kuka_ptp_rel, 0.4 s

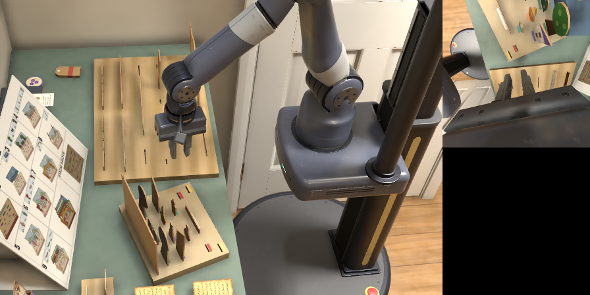R joints -14 28 98 0 54 93, 449 98 145, 0 0 -100, 98 19 0, 22. Torso joints 498. Base. Camera 561 1105 1283, -14 -66 -74, -99 14 6

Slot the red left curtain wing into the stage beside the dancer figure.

PTP_REL {A1 12.17, A2 -2.90, A3 -2.29, A4 0.18, A5 5.03, A6 -6.01}
